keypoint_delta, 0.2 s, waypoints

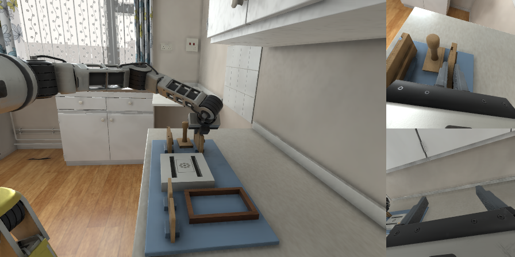R -146 -6 -82, 96 7 26, 26 3 -96, 110. L 37 279 837, -13 64 76, 99 1 16, 13. Base. Camera 370, 2 31 95, 100 -5 0

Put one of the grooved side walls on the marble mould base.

R500500500 L500474500486501497512501501 B500500500
